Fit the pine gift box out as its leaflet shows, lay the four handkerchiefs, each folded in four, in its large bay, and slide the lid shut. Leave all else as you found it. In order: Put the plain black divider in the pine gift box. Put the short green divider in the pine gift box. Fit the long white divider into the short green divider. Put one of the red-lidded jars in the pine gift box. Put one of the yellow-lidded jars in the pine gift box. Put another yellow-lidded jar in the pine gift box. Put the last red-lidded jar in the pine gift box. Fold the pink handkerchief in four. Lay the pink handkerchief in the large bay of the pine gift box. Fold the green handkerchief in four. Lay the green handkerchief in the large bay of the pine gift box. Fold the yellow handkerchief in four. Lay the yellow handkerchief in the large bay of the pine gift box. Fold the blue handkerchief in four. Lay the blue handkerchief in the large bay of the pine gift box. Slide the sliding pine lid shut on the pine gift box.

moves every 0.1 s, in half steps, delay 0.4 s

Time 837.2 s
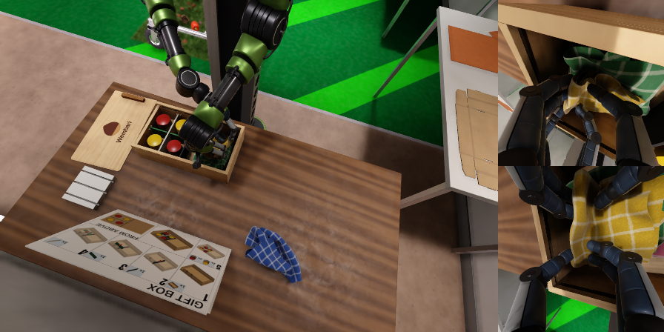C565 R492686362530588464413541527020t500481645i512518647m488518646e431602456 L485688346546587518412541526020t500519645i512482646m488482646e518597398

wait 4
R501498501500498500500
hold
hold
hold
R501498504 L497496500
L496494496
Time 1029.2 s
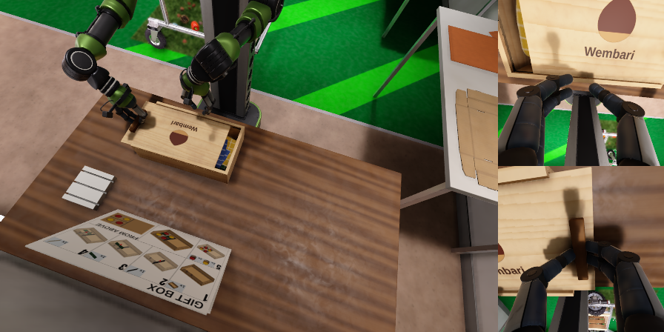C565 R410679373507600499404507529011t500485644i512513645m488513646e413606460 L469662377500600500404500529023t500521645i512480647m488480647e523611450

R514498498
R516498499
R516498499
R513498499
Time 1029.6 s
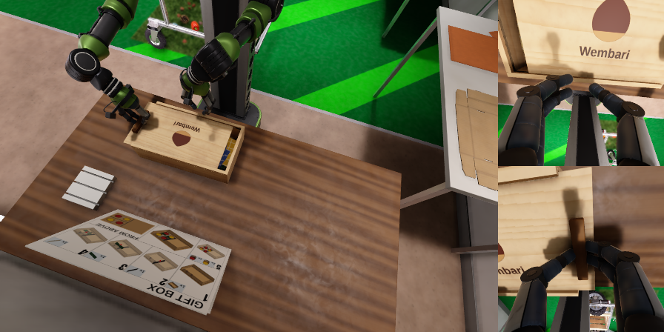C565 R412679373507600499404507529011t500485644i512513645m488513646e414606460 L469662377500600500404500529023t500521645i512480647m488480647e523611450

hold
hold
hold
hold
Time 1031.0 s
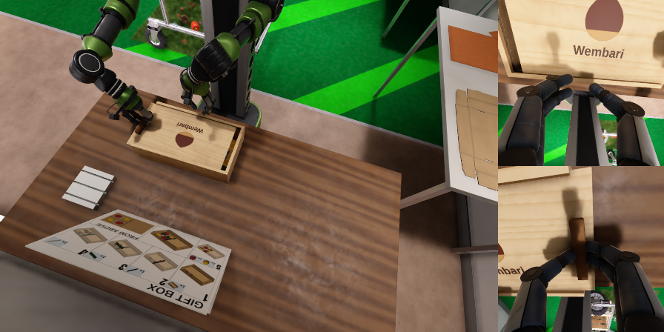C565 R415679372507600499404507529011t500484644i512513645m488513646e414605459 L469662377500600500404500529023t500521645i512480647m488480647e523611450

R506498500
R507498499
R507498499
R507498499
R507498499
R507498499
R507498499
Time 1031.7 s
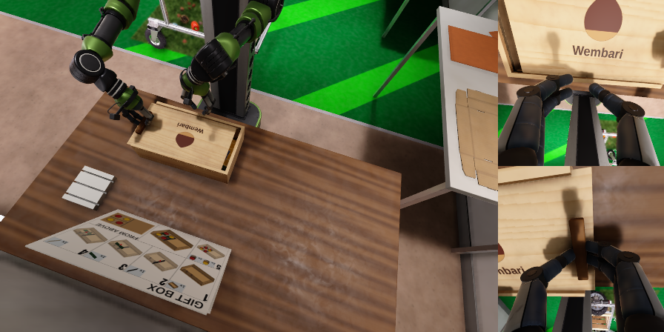C565 R415679372507600499404507529011t500485644i512513645m488513646e414605459 L469662377500600500404500529023t500521645i512480647m488480647e523611450

R507498499
R507498499
R507498499
R506498500
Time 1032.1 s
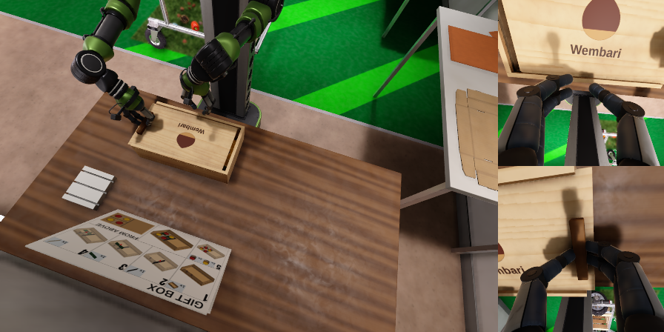C565 R416679371507600499404507529011t500485644i512513645m488513646e415605459 L469662377500600500404500529023t500521645i512480647m488480647e523611450

R506498500
R506498500
R507498499
R507498499
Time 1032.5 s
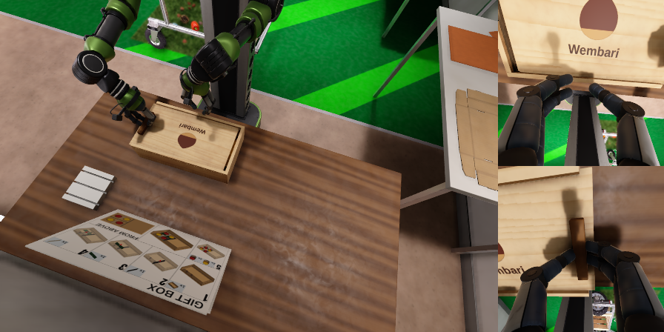C565 R417679371507600499404507529011t500485644i512513645m488513646e415605459 L469662377500600500404500529023t500521645i512480647m488480647e523611450

R507498499
R506498500
R506498500
R506498500
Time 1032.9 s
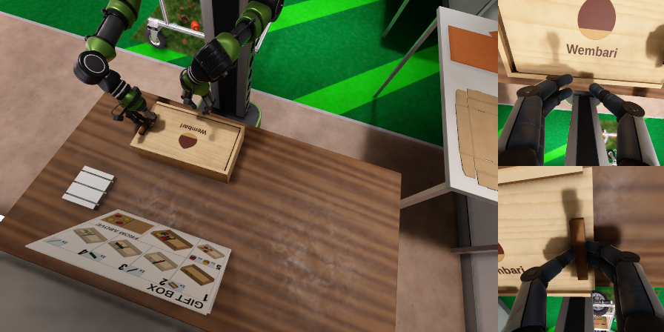C565 R418679371507600499404507529011t500485644i512513645m488513646e415605459 L469662377500600500404500529023t500521645i512480647m488480647e523611450

R507498499
R507498499
R507498499
R507498499
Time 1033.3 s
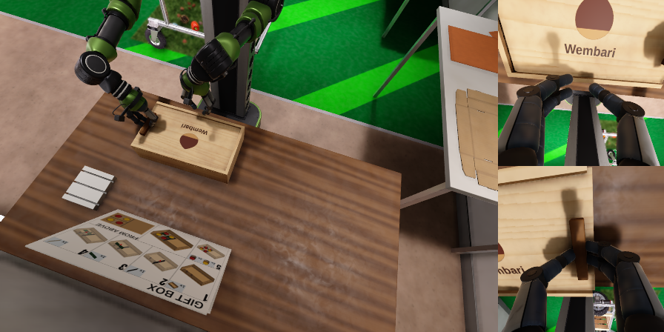C565 R419679370507600499404507529011t500485644i512513645m488513646e415605459 L469662377500600500404500529023t500521645i512480647m488480647e523611450

R507498499
R507498499
R506498500
R501498501
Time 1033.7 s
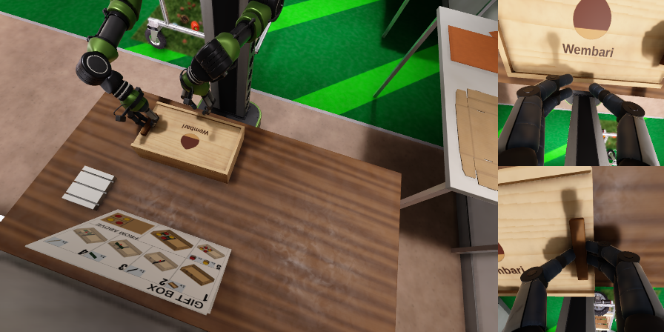C565 R420679370507600499404507529011t500485644i512513645m488513646e416605459 L469662377500600500404500529023t500521645i512480647m488480647e523611450

hold
hold
hold
hold
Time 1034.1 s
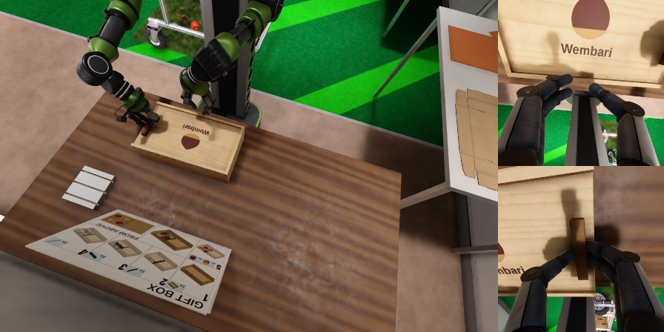C565 R421679370506600499404507529011t500485644i512513645m488513646e416605459 L469662377500600500404500529023t500521645i512480647m488480647e523611450

hold
R501498501500500500500t500529483i500479491m500480492
Rt500514494i500490497m500490497
Rt500499500i500500501m500500501
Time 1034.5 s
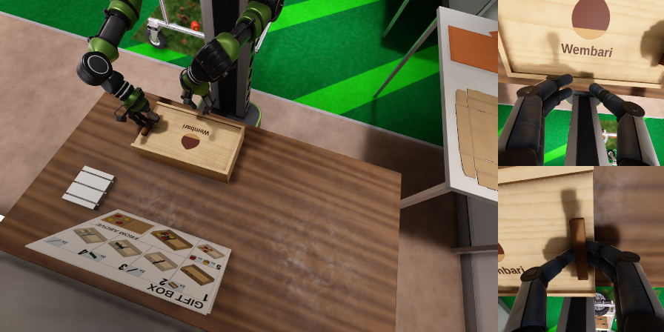C565 R421679370507600499404507529011t500485644i512513645m488513646e416605459 L469662377500600500404500529023t500521645i512480647m488480647e523611450

Rt500498500i500502500m500502500
R501500501499500499500t500497500i500503500m500503500
Rt500497499i500503499m500503499
Rt500494500i500507500m500508500
Ri500509500m500509500
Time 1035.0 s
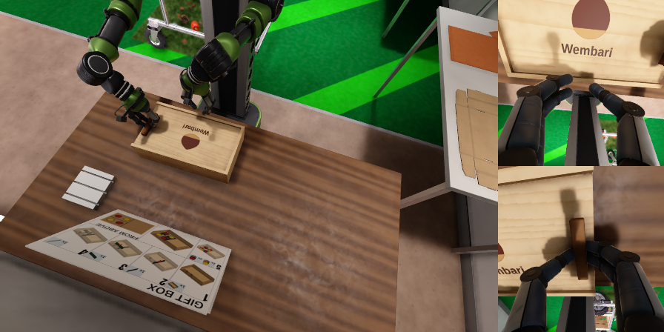C565 R421678370506600499404506529014t500483645i512514646m488514646e416605459 L469662377500600500404500529023t500521645i512480647m488480647e523611450

Rt500496501i500509501m500510501
Ri500508501m500508501
Ri500506501m500507501
Ri500501501m500501501
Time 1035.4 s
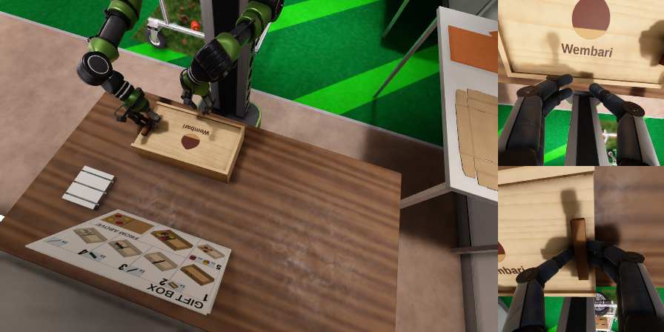C565 R421679370507600499404507529023t500478644i512519645m488519646e416605459 L469662377500600500404500529023t500521645i512480647m488480647e523611450

Rt500499500i500498500m500498500
Ri500497500m500496500
hold
hold
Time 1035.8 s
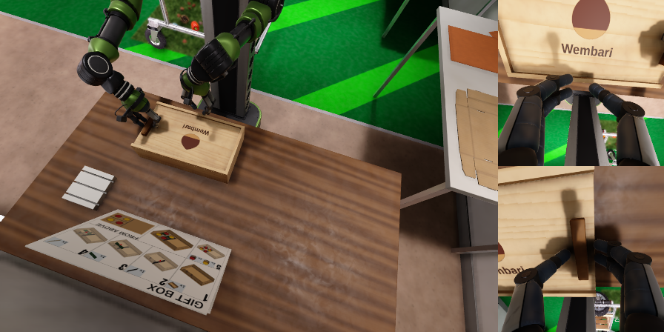C565 R421679370507600499404507529035t500476645i512527646m488528647e416605459 L469662377500600500404500529023t500521645i512480647m488480647e523611450

R500496503t500493500i500506500m500506500 L501498501t500506500i500494500m500494500
R500492503t500486500i500513500m500514500 L504496502t500515500i500486500m500485500
R500484503m500513500 L508494500t500518500i500483500m500483500
R501476501 L513492499t500513500m500487500
R501470501 L516490499
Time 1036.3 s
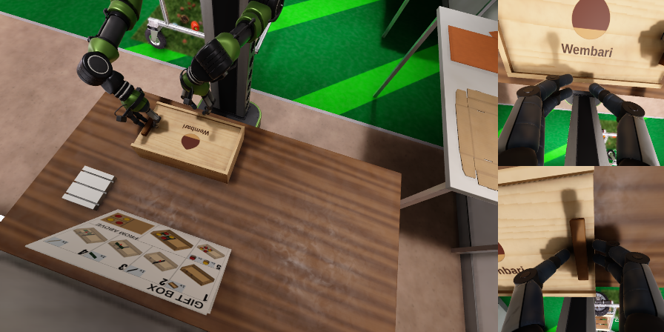C565 R421679370507600499404507529033t500475645i512525647m488525647e416605459 L469662377500600500404500529023t500521645i512480647m488480647e523611450

R501464501 L521488499
R500462506 L524486499
R498462510t500496500i500505500m500504500 L527484499t500504500i500496500m500496500
R494462517499502501500t500488500i500513500m500512500 L528484498499500501500t500512500i500488500m500487500
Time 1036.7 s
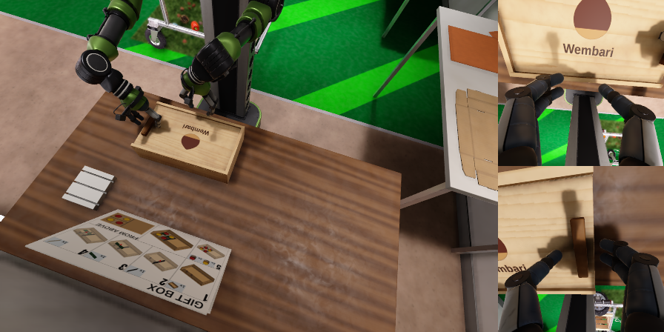C565 R421677370507600498404507529058t500462645i512536647m488537647e416605459 L470662377500600500404500529055t500537645i512465647m488465647e524611450

R491464522497502503500t500480500i500520500m500520500 L533484499497500500500t500520500i500480500m500480500
R488466531496504504500t500475500i500525500m500525500 L533486499496498501500t500525500i500475500m500475500
R488470536496506504500t500477501i500525500m500523501 L534486501493498501500t500524500i500477500m500477500
R485474542494506503500m500515500 L532488502493498501500
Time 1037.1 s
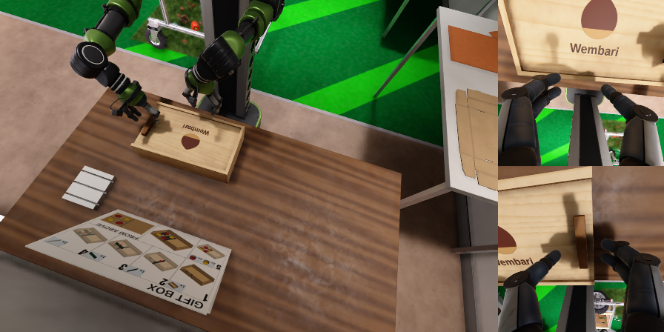C565 R421671370506600498404507529061t500460645i512538647m488538647e416606461 L473660376500600500404500529060t500539645i512462647m488462647e524611451

R483476543493506504500t500491499i500509499m500509499 L535486502493498501500t500509499i500490499m500490499
R482476545493506504500m500504499 L534488501493500501500t500504500
R483476543494506506500 L535488502494500503500
R483478543496506504500 L534488501494500503500
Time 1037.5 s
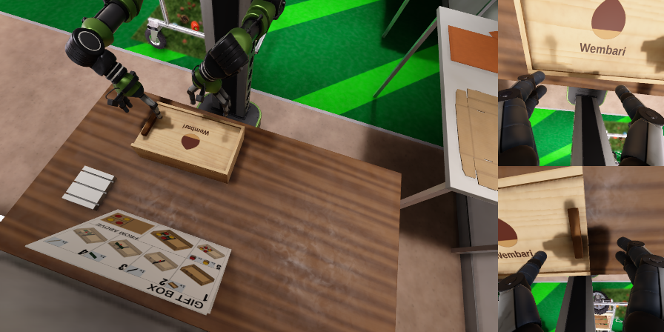C565 R419665374505600496405506530113t500434646i512565647m488565648e417608467 L479658376499600498404500528112t500566646i512436647m488436647e525612453

R483478543496506504500t500499500 L535488502494498503500
R483478543496506504500 L535488502493498501500
R483476543494506506500 L535488502493498501500
R483478546494506506500 L534486501493498501500
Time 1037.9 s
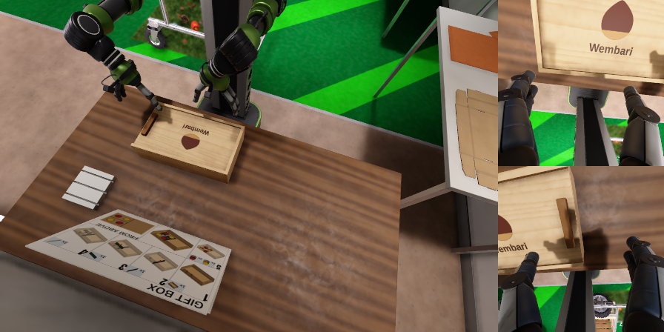C565 R416661381502600492406505534126t500426645i512574646m488573647e418610476 L484656376498600494404499528126t500575645i512426646m488426646e527612456

R483478546494506506500 L534486501493498501500
R483478543494506506500 L534488501493498501500
R483478543494506506500 L534488501493500501500
R485480539496506504500 L531488501494500503500
